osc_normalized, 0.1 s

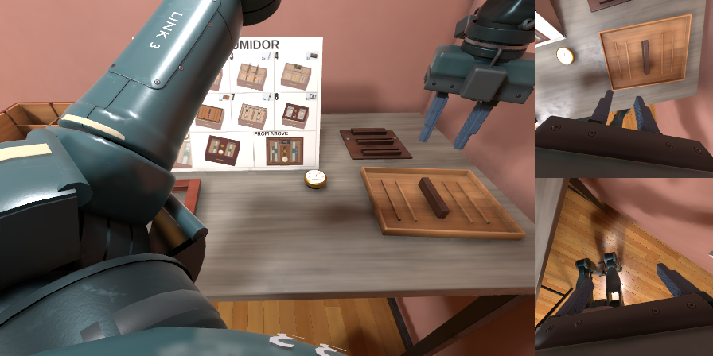R 299 -281 233, 1 0 -100, 0 -100 0, 110. L 516 100 190, 0 0 -100, 34 -94 0, 38. Base. Head 45 42. Camera 88 59 401, 53 53 -67, 71 -71 0

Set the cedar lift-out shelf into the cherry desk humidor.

[0.000, 0.000, 0.000, 0.000, 0.000, 0.000, -1.00, 0.000, 0.000, 0.000, 0.000, 0.000, 0.000, 0.32, -0.003, -0.038, -0.045, 0.000, 0.000]
